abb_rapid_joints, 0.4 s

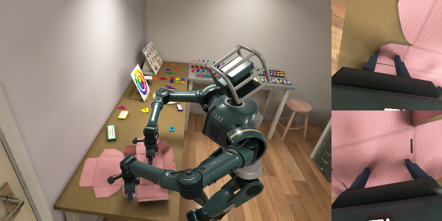R joints 85 19 -100 93 -96 78 -105, 441 -31 15, 1 0 -100, 1 -100 0, 99. L joints 87 32 -104 75 -86 72 -135, 546 179 14, 0 -6 -100, 3 -100 6, 45. Torso joints 299. Base. Camera 494 873 916, -12 -84 -52, -99 12 5
T_ROB_R: MoveAbsJ [84.9,18.8,-100.5,93.3,-95.9,78.1,-104.7], vmax, fine, tool0;
T_ROB_R: g_MoveTo 98.9;
T_ROB_L: MoveAbsJ [87.4,32.0,-103.5,75.5,-85.7,72.4,-135.3], vmax, fine, tool0;
T_ROB_L: g_MoveTo 45.2;
Set_torso [299.5];
Set_base [0.0,0.0,0.0];

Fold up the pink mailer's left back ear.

T_ROB_R: MoveAbsJ [83.4,19.0,-101.3,92.7,-96.6,76.5,-105.9], vmax, fine, tool0;
T_ROB_R: g_MoveTo 99.2;
T_ROB_L: MoveAbsJ [88.4,31.8,-102.6,75.9,-84.6,73.3,-135.2], vmax, fine, tool0;
T_ROB_L: g_MoveTo 44.0;
Set_torso [298.3];
Set_base [-0.1,0.0,0.0];
